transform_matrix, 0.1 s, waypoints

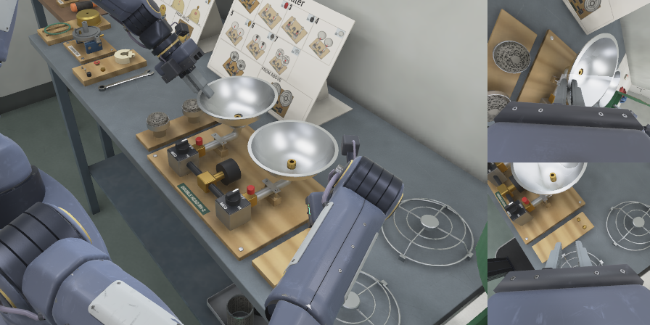R 503 -292 132, 29 48 -83, 86 -51 0, 26. L 547 178 121, 35 -57 -75, 35 -66 66, 8. Base. Camera 39 -691 765, 44 62 -65, 81 -58 -1
right matrix: 0.424 0.858 0.289 0.503 0.713 -0.513 0.477 -0.292 0.558 0.004 -0.830 0.132; gripper: 0.026
left matrix: 0.867 0.355 0.351 0.547 0.498 -0.658 -0.565 0.178 0.030 0.665 -0.747 0.121; gripper: 0.008
base: 0.000 0.000 0.000

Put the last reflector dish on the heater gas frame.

right matrix: 0.431 0.855 0.289 0.503 0.711 -0.519 0.474 -0.292 0.556 0.001 -0.831 0.132
left matrix: 0.867 0.363 0.341 0.543 0.498 -0.652 -0.571 0.177 0.016 0.665 -0.746 0.120; gripper: 0.000
base: 0.001 0.000 0.000
